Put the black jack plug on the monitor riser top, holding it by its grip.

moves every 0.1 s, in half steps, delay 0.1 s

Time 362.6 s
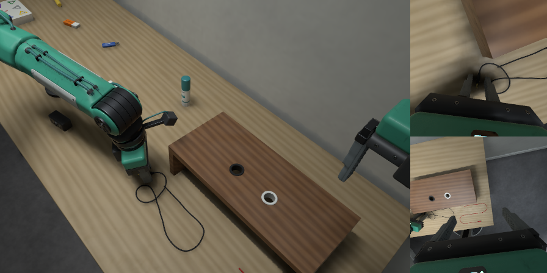C548 R560587303500600500567500426110e548571219 L474665366517599503518500402028e385603414

hold
hold
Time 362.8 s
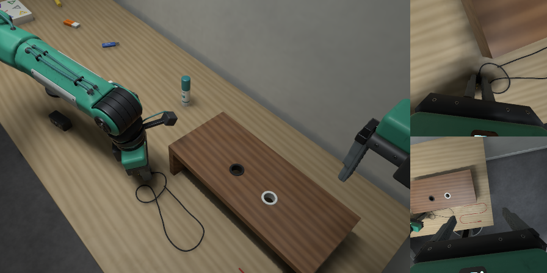C548 R560587303500600500567500426110e548571219 L474665366517599503518500402007e385603414

L498496499
L498486499
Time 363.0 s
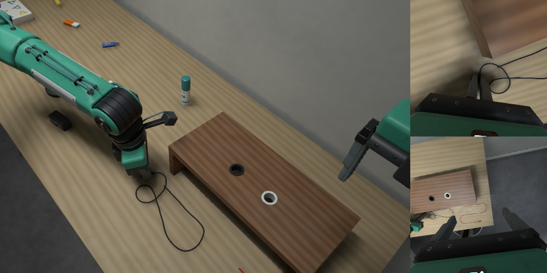C548 R560587303500600500567500426110e548571219 L474665366517599503518500402007e385603414

L497474501
L497456501
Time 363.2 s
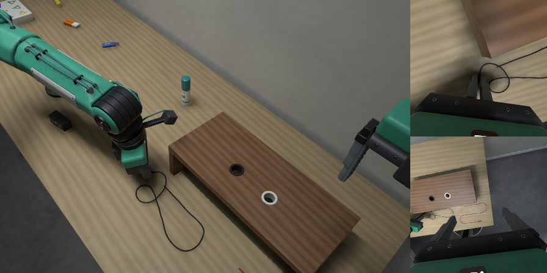C548 R560587303500600500567500426110e548571219 L474664366517599503518500402007e386602414

L498442499e504468506
L498444499
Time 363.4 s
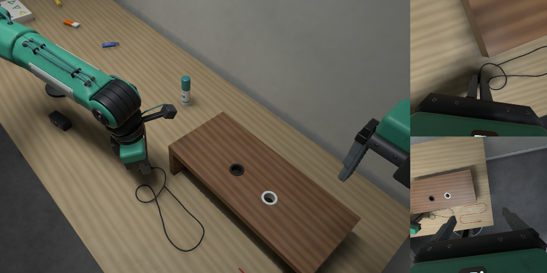C548 R560587304500600500567500426110e548571219 L474659366517598503518500402007e385600414

L498458499
L498478499
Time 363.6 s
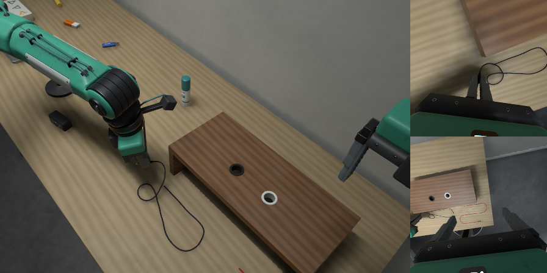C548 R560587303500600500567500426110e548571219 L474654366517599503518500402007e386597415

L498490499
hold
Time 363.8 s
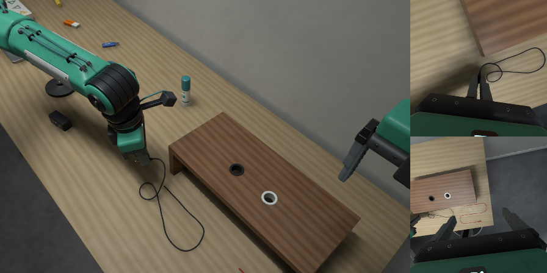C548 R560587303500600500567500426110e548571219 L474652366517599503518500402007e386596415

L498498499
L498496499
L498486499500506500500
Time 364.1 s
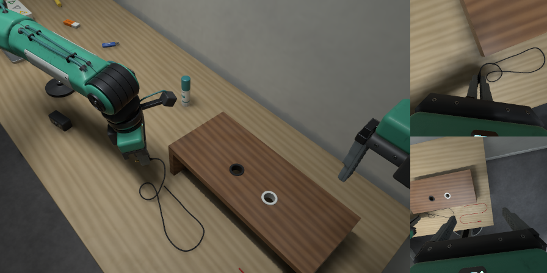C548 R560587303500600500567500426110e548571219 L474652366517599503518500402007e386596415

L500472500500512500500
L503452499500522500500
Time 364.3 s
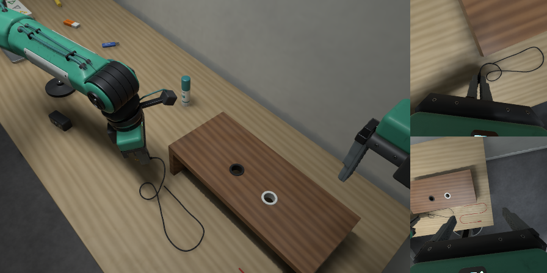C548 R560587303500600500567500426110e548571219 L474650366517599502515500401007e386595415

L507434499500530500500
L520424499500536500500
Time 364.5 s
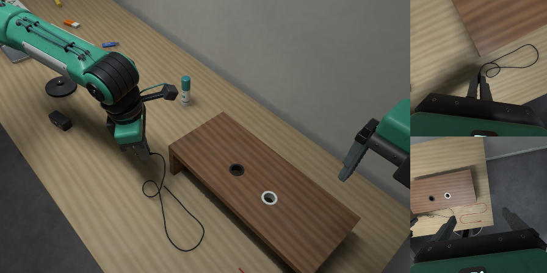C548 R560587304500600500567500426110e548571219 L475643366517599500503500400007e386591416

L535426504500540500500
L553444507500540500500e545468490
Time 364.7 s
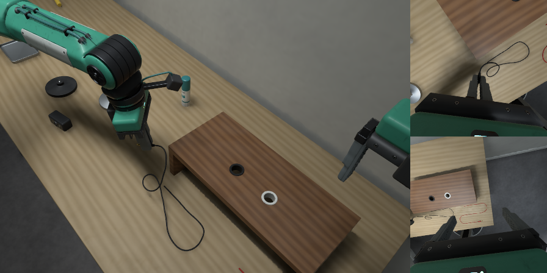C548 R560587303500600500567500426110e548571219 L477637366517599498493500400007e387589416

L568462508500540500500
L576480510501540498500
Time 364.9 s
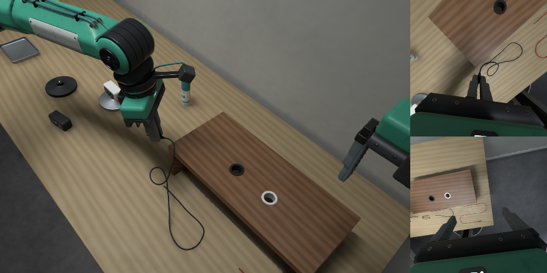C548 R560587303500600500567500426110e548571219 L483631367516599496478499402007e391586415

L581492509501538498500
L580502511501538498500
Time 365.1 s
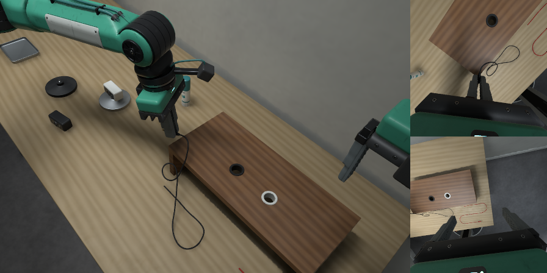C548 R561587303500600500567500426110e548571219 L492630368516599493464499407007e398584413

L578510510501538498500
L570518509501536498500
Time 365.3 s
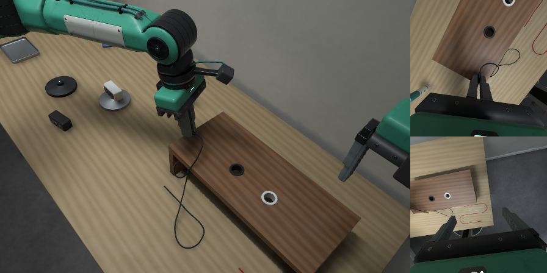C548 R560587303500600500567500426110e548571219 L501630370514599491451499413007e405584410

L560524507501530498500
L545530507501518498500
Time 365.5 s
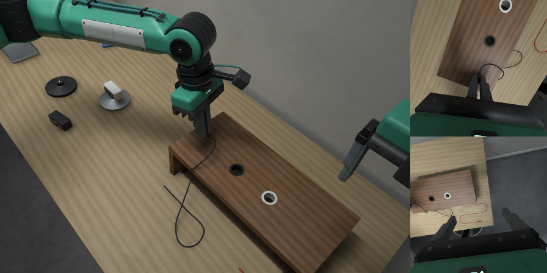C548 R561587303500600500567500426110e548571219 L508633370513599489440499420007e411585407

L532534507
L517530505501502498500
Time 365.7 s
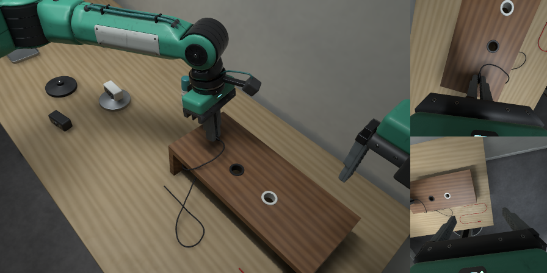C548 R561587303500600500567500426110e548571219 L513636371513599489436499423007e415587405

L506522500e507508494
L498512499
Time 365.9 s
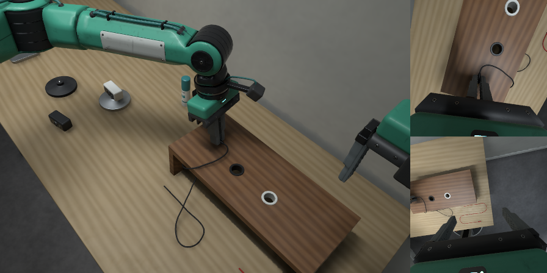C548 R561587303500600500567500426110e548571219 L515640371513598489436500423007e417589403

L496506500
hold
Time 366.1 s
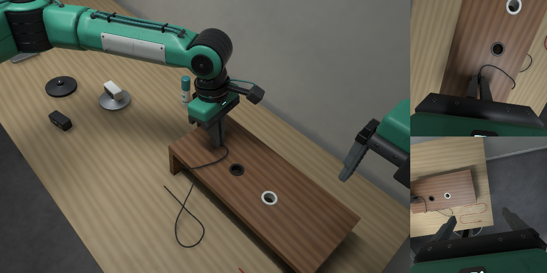C548 R560587303500600500567500426110e548571219 L514640371513598489436500423007e417589403

hold
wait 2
L497500501500500500523
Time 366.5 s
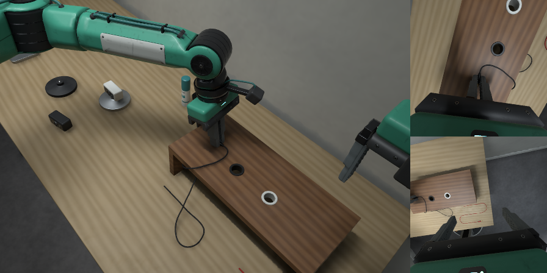C548 R560587303500600500567500426110e548571219 L514640371513598489436500423007e417589403

hold
hold
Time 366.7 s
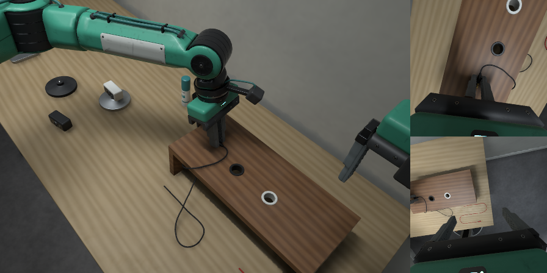C548 R560587303500600500567500426110e548571219 L515640371513598489436500423022e417589403

hold
L496494498
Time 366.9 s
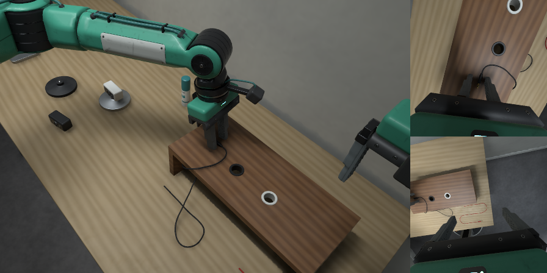C548 R561587303500600500567500426110e548571219 L515640372513598489436500423030e417589403

L496482498
L498458499
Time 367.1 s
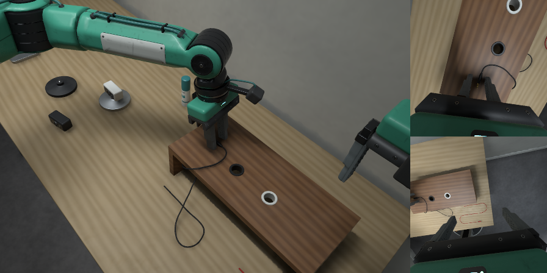C548 R560587303500600500567500426110e548571219 L514640371513598489436500423030e417589403

L498434499
L498420499
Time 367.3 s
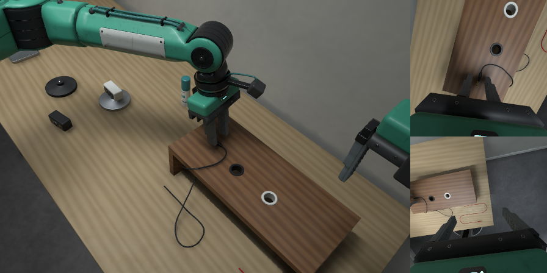C548 R561587303500600500567500426110e548571219 L515635371513598489436500423030e417587403

L498416499e507454499
L498428499
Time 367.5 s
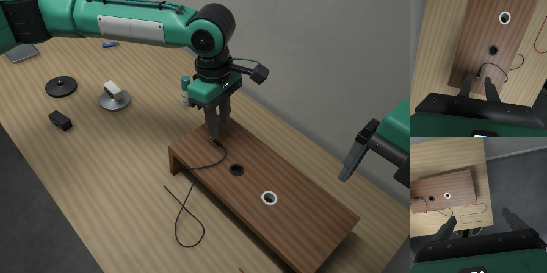C548 R560587303500600500567500426110e548571219 L515624371514598489436500423030e418581403

L496446500
R497496501 L497466501
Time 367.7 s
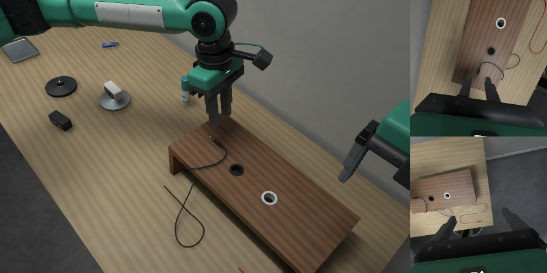C548 R561587303500600500567500426110e548572219 L515620371513598489436500423030e418579403

hold
hold
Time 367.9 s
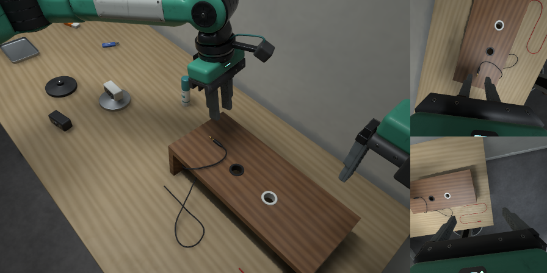C548 R561587303500600500567500426110e548572219 L515617371513598489436500423030e418577403

L496500498
hold
hold
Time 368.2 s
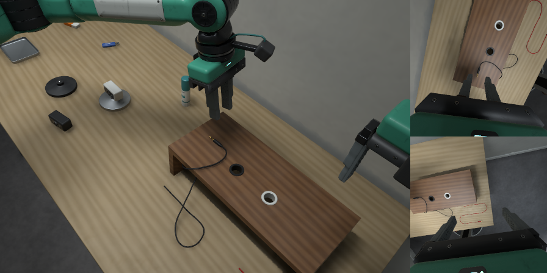C548 R561587303500600500567500426110e548572219 L515617371513598489436500423030e418577403

hold
hold
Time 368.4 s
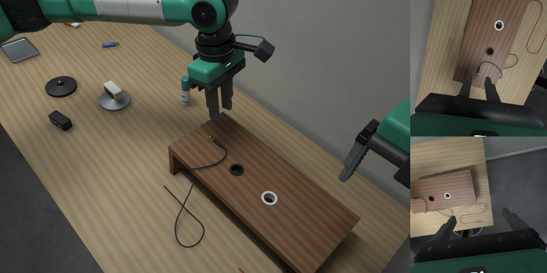C548 R561587303500600500567500426110e548572219 L515617371513598489436500423030e418577403

hold
hold
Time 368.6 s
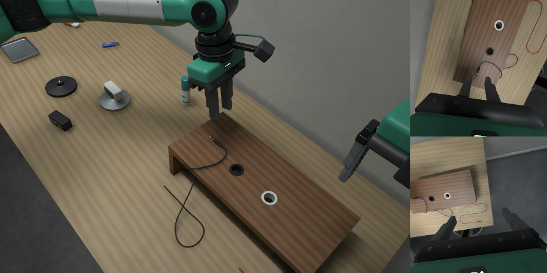C548 R561587303500600500567500426110e548572219 L515617371513598489436500423030e418577403

hold
hold
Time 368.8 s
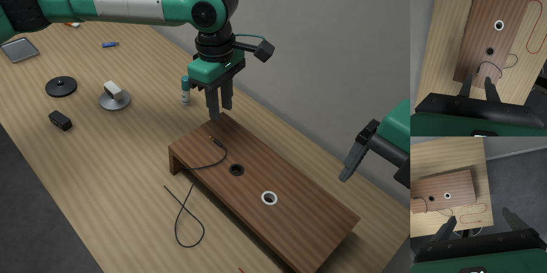C548 R561587303500600500567500426110e548572219 L515617371513598489436500423030e418577403

hold
hold
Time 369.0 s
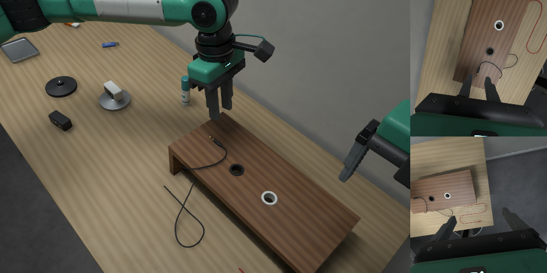C548 R561587303500600500567500426110e548572219 L515617371513598489436500423030e418577403

done
